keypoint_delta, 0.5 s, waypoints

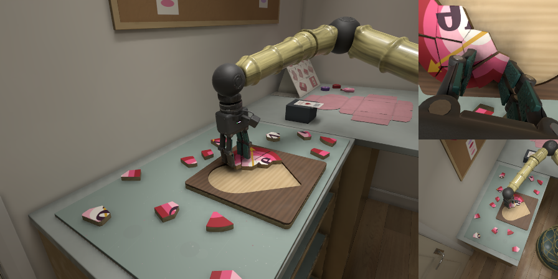R 66 359 697, 9 99 6, -82 11 -57, 49. Camera 417, -2 40 92, 100 4 0

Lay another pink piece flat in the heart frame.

R501506501492501495507499506
